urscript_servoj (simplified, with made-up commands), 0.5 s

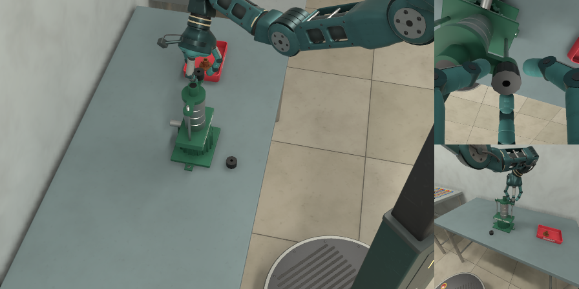R joints -13 46 50 39 -107 78, 562 182 255, 1 0 -100, 55 -84 1, 42, tips 0 -29 152, 25 15 152, -25 14 152. Torso joints 833. Base. Camera -369 773 1363, 50 -35 -79, -57 -82 0
servoj([-0.2333, 0.8023, 0.8649, 0.6795, -1.8607, 1.3618])
rq_move(183)
set_thumb([0.000, -0.029, 0.152])
set_index([0.025, 0.015, 0.152])
set_middle([-0.025, 0.014, 0.152])
set_torso([0.833])
set_base([0.000, 0.000, 0.0000])

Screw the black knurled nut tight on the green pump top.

servoj([-0.2250, 0.7152, 1.0379, 0.7098, -1.7451, 1.6447])
rq_move(236)
set_thumb([0.000, -0.005, 0.144])
set_index([-0.002, -0.001, 0.140])
set_middle([0.004, -0.002, 0.139])
set_base([0.000, 0.000, 0.0001])
